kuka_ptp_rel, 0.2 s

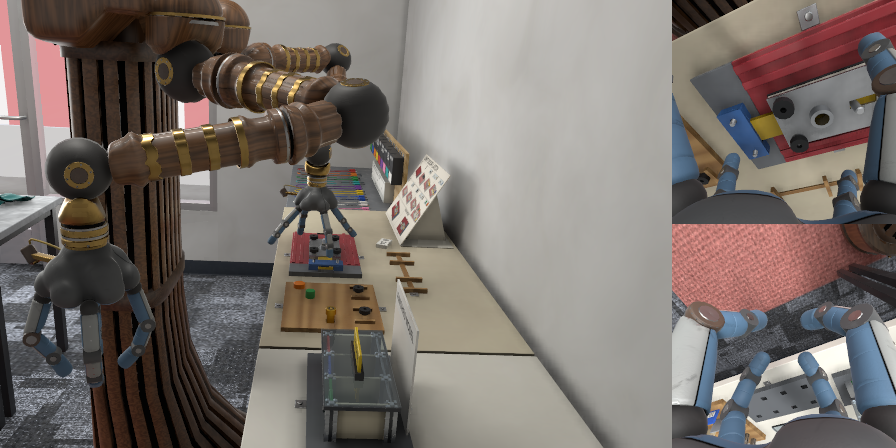R joints 37 87 103 122 100 81 0, 48 -721 198, 0 0 -100, 94 34 0, 60, tips 0 -40 179, 40 0 179, 0 40 179, -40 0 179. L joints 46 98 -140 141 -129 54 -141, 367 228 75, 0 1 -100, -42 91 1, 195, tips 0 110 179, 143 0 160, 0 -109 179, -138 0 165. Torso joints 464. Base. Camera 349 -1459 644, 5 96 -29, 100 -3 5

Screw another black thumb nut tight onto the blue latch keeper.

R: GRIP(59.7)
L: PTP_REL {A1 0.03, A2 0.20, A3 0.27, A4 0.03, A5 0.47, A6 0.02, A7 0.25}
L: GRIP(192.0)
L: SET_thumb({thumb_x 0.0, thumb_y -9.1, thumb_z 0.1})
L: SET_middle({middle_x 0.0, middle_y 3.5, middle_z 0.2})
L: SET_ring({ring_x -4.1, ring_y 0.0, ring_z -3.9})
